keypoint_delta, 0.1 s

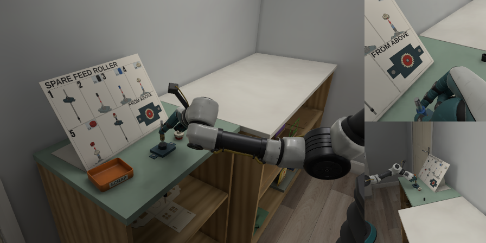R -67 437 794, -70 69 18, 25 0 97, 1, tips 15 35 124, 16 58 125, 6 44 70, -10 40 62, -21 39 56. Base. Camera 524, 0 46 89, 100 1 0

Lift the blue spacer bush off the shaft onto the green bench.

R500473501501500505499500496t501515495i502488495m500500497r500500497l501499499 B500500500
